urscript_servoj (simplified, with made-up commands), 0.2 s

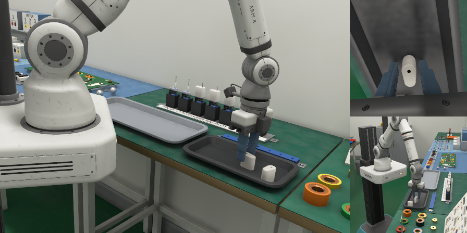R joints 3 38 120 1 23 -119, 509 -19 836, -1 0 -100, 90 43 -1, 31. Torso joints 528. Base. Camera 97 -739 1212, 27 90 -33, 96 -26 7
servoj([0.0448, 0.6708, 2.0873, 0.0097, 0.3929, -2.0731])
rq_move(184)
set_torso([0.528])
set_base([0.000, 0.000, 0.0000])

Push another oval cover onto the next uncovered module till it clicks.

servoj([0.0446, 0.6718, 2.0864, 0.0097, 0.3930, -2.0728])
rq_move(221)
set_base([0.000, 0.000, 0.0003])
